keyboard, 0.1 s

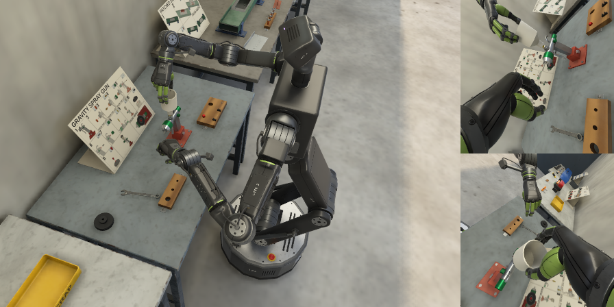R -207 955 1099, 1 100 1, -22 1 -97, 63, tips 15 8 124, 24 87 125, 6 86 125, -10 43 56, -22 42 51. L -193 1071 857, -44 89 14, 32 30 -90, 18, tips 15 -30 124, 24 -64 125, 6 -63 125, -10 -40 66, -21 -39 60. Base. Camera 2042, 4 77 64, 100 -6 0

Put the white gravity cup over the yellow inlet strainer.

R> a1 f2 s1 x15
